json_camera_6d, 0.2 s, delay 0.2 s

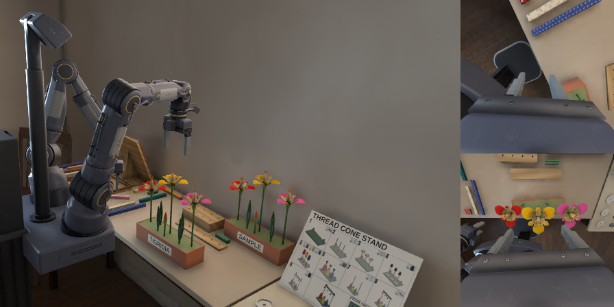R -207 -20 1641, -8 95 30, 75 26 -60, 100. L -522 148 1852, -9 95 30, 97 1 25, 50. Base. Camera 925, 8 -95 -30
{"right": {"position": [-0.207, -0.020, 1.641], "rotation": [0.653, -0.178, 0.737, 0.753, 0.261, -0.604], "gripper": 0.100}, "left": {"position": [-0.522, 0.148, 1.852], "rotation": [-0.235, -0.314, 0.920, 0.968, 0.009, 0.250], "gripper": 0.050}, "base": [0.000, 0.000, 0.000]}

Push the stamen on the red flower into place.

{"right": {"position": [-0.204, -0.020, 1.639], "rotation": [0.653, -0.175, 0.737, 0.753, 0.256, -0.607], "gripper": 0.100}, "left": {"position": [-0.522, 0.148, 1.852], "rotation": [-0.235, -0.314, 0.920, 0.968, 0.008, 0.250], "gripper": 0.050}, "base": [0.000, 0.000, 0.000]}
